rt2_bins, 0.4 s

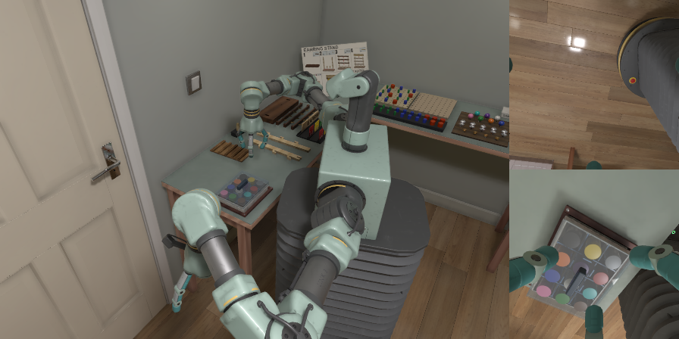R 395 -306 177, 1 0 -100, -94 34 -1, 69, tips 0 -43 147, 37 21 147, -37 21 146. L 306 402 266, 0 0 -100, 35 -94 0, 142, tips 0 82 147, 71 -41 147, -71 -41 147. Base. Camera 70 852 966, 21 -77 -60, -97 -25 -2

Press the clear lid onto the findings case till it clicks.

0 128 128 128 128 129 128 130 128 128 128 128 128 128 128 128 128 128 128 128 128 128 128 0 128 128 128 128 128 128 128 128 128 128 128 128
